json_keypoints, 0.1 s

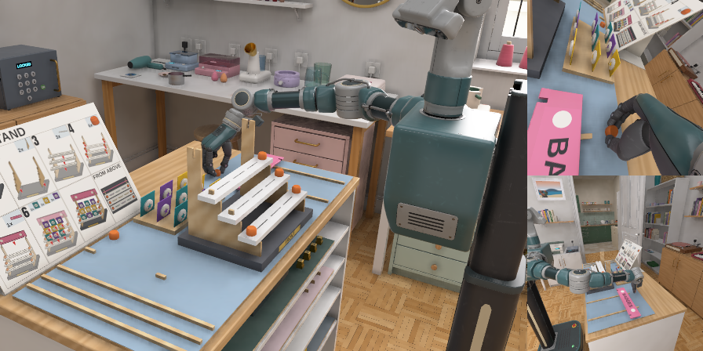R 685 -234 25, -1 -1 -100, 50 87 -1, 14, tips 15 32 123, 24 60 125, 8 62 125, -10 40 60, -21 40 54. Base. Camera -57 938 624, 41 -82 -40, -89 -46 4
{"arm": {"points": [685.3, -233.7, 145.0, 676.3, -249.2, 25.1, 693.1, -219.8, 24.8], "thumb": [15.2, 32.1, 123.4], "index": [23.7, 60.0, 124.8], "middle": [8.5, 62.0, 124.9], "ring": [-9.6, 40.4, 60.2], "little": [-20.9, 39.6, 54.1]}, "base": [0.0, 0.0, 0.000]}

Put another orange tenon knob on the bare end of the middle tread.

{"arm": {"points": [686.1, -234.1, 148.0, 680.5, -243.5, 28.1, 690.3, -226.1, 27.9], "thumb": [18.2, 59.6, 111.9], "index": [21.2, 47.0, 119.3], "middle": [5.4, 46.5, 117.9], "ring": [-9.7, 41.0, 58.4], "little": [-20.7, 39.8, 52.6]}}
